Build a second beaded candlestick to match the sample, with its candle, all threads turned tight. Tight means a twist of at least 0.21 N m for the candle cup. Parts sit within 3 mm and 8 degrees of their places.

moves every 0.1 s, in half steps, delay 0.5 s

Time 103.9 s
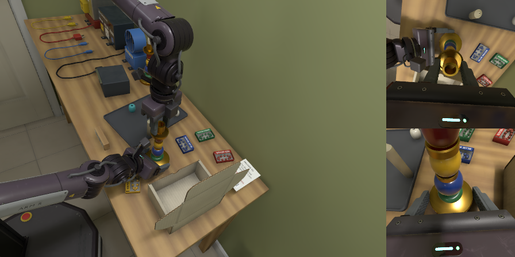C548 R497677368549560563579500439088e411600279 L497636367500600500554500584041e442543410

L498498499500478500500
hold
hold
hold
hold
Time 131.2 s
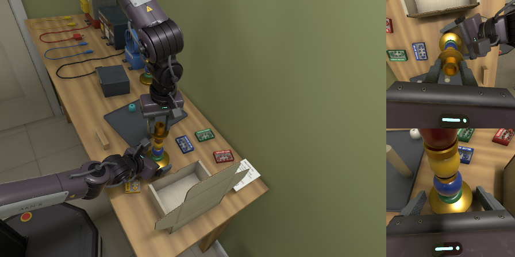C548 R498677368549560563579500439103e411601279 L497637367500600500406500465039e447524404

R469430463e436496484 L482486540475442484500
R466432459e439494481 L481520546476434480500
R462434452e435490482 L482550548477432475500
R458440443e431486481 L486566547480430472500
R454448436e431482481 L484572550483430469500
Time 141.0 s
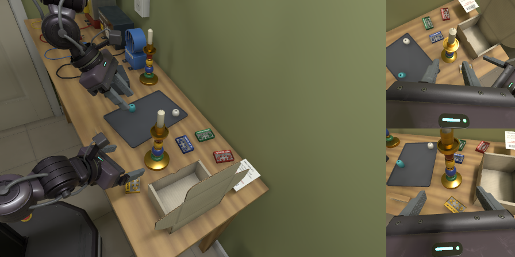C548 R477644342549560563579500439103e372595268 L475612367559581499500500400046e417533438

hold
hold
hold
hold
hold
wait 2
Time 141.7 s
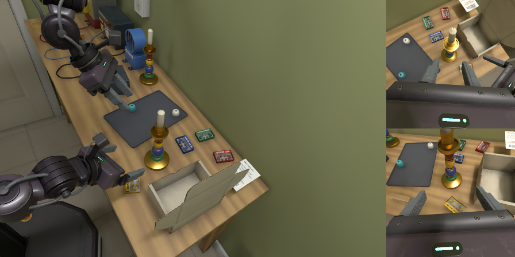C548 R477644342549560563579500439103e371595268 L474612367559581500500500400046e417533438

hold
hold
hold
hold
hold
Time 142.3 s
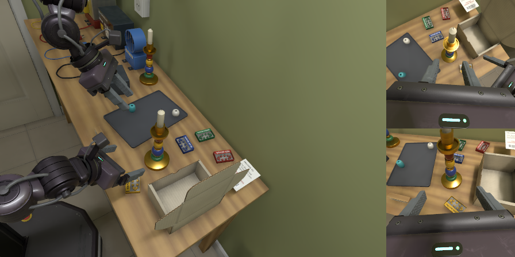C548 R477644342549560563579500439103e371595268 L474612367559581500500500400046e417533438

done
